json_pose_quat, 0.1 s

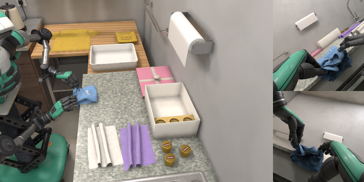R 398 -46 -5, 81 48 -33, 37 1 93, 85, tips 15 -3 124, 21 97 125, 4 97 125, -12 97 121, -27 97 106. L 415 64 33, 57 -25 -78, -75 24 -62, 0, tips 18 -40 126, 16 -55 127, 3 -48 126, -12 -47 122, -28 -49 109. Base. Camera 655 -1043 890, 10 76 -64, 99 -13 0
{"right": {"position": [0.398, -0.046, -0.005], "rotation": [0.241, 0.464, 0.670, 0.527], "gripper": 0.085, "thumb": [0.015, -0.003, 0.124], "index": [0.021, 0.097, 0.125], "middle": [0.004, 0.097, 0.125], "ring": [-0.012, 0.097, 0.121], "little": [-0.027, 0.097, 0.106]}, "left": {"position": [0.415, 0.064, 0.033], "rotation": [0.170, -0.550, 0.767, -0.283], "gripper": 0.000, "thumb": [0.018, -0.040, 0.126], "index": [0.016, -0.055, 0.127], "middle": [0.003, -0.048, 0.126], "ring": [-0.012, -0.047, 0.122], "little": [-0.028, -0.049, 0.109]}, "base": [0.000, 0.000, 0.000]}

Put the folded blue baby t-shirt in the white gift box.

{"right": {"position": [0.401, -0.045, -0.008], "rotation": [0.253, 0.449, 0.663, 0.543], "thumb": [0.015, -0.004, 0.124], "index": [0.021, 0.098, 0.125], "ring": [-0.013, 0.098, 0.121], "little": [-0.028, 0.098, 0.106]}, "left": {"thumb": [0.018, -0.069, 0.115], "index": [0.020, -0.035, 0.119], "middle": [0.005, -0.041, 0.122], "ring": [-0.012, -0.048, 0.122], "little": [-0.028, -0.050, 0.109]}}
